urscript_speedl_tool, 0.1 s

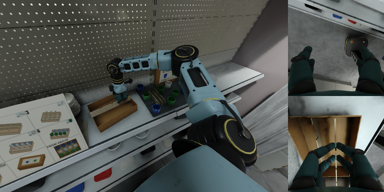R -148 437 426, -6 100 -5, 62 -1 -79, 0, tips 18 -7 130, 19 6 131, -19 7 131, -19 -7 130. L -520 419 -162, 0 100 0, 74 0 67, 112, tips 19 66 131, 19 -66 131, -19 -66 131, -19 66 131. Base. Head -42 43. Camera 543, 0 69 73, 100 0 0

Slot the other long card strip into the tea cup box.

speedl(in_tool([0.020, 0.005, 0.015, 0.00, 0.00, 0.00]), a=5) # right
rq_move(255) # right
set_thumb([0.000, 0.000, 0.000]) # right
set_index([0.000, 0.000, 0.000]) # right
set_middle([0.000, 0.000, 0.000]) # right
set_ring([0.000, 0.000, 0.000]) # right
speedl(in_tool([0.000, 0.000, 0.000, 0.00, 0.00, 0.00]), a=5) # left
rq_move(0) # left
set_thumb([0.000, 0.000, 0.000]) # left
set_index([0.000, 0.000, 0.000]) # left
set_middle([0.000, 0.000, 0.000]) # left
set_ring([0.000, 0.000, 0.000]) # left
set_base([0.000, 0.000, 0.00])
set_head([0.00, 0.00])
